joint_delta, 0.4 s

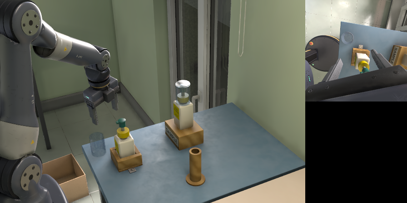R joints -36 23 99 6 49 100, 386 256 185, 7 14 -99, 92 37 12, 81. Torso joints 511. Base. Camera 65 -857 902, 35 79 -51, 90 -44 -6

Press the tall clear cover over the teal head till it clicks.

R456529565543350875500
